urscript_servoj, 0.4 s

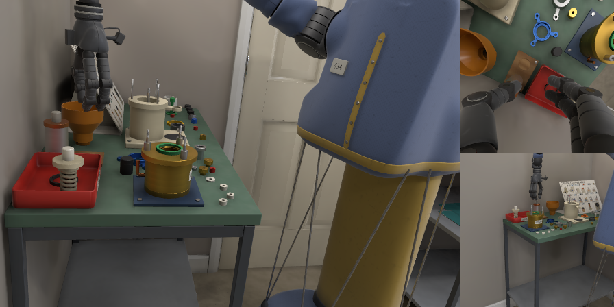R joints 122 31 -122 99 -72 25 56, 799 -195 174, -1 0 -100, -13 99 0, 47, tips 0 -42 177, 15 29 178, -15 26 178. Torso joints 626. Camera 1015 742 400, -53 -78 -33, -85 52 13
servoj([2.1331, 0.5443, -2.1256, 1.7215, -1.2618, 0.4343, 0.9760])
rq_move(176)
set_thumb([0.000, -0.042, 0.177])
set_index([0.015, 0.029, 0.178])
set_middle([-0.015, 0.026, 0.178])
set_torso([0.626])

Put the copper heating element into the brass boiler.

servoj([2.1115, 0.5654, -2.1588, 1.6236, -1.2701, 0.4319, 1.0473])
rq_move(201)
set_thumb([0.000, -0.031, 0.176])
set_index([0.015, 0.022, 0.178])
set_middle([-0.015, 0.023, 0.178])
